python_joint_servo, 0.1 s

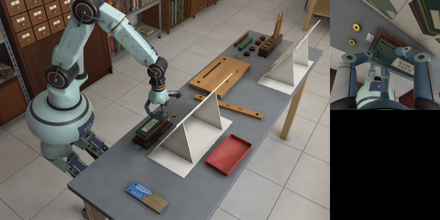R joints -6 15 113 -1 41 113, 413 47 76, 1 0 -100, -27 -96 -1, 51, tips 0 -29 145, 32 16 146, -32 15 146. Torso joints 195. Base. Camera 813 -952 1004, -27 72 -64, 94 34 -1
arm.servo_j([-0.109, 0.261, 1.974, -0.026, 0.718, 1.968])
arm.gripper.move(0.051)
arm.move_thumb(0.000, -0.029, 0.145)
arm.move_index(0.032, 0.016, 0.146)
arm.move_middle(-0.032, 0.015, 0.146)
torso.move(0.195)
base.move(0.000, 0.000, 0.000)

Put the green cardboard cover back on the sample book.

arm.servo_j([-0.110, 0.263, 1.971, -0.027, 0.724, 1.969])
arm.gripper.move(0.036)
arm.move_thumb(0.000, -0.024, 0.144)
arm.move_index(0.019, 0.011, 0.142)
arm.move_middle(-0.018, 0.010, 0.142)
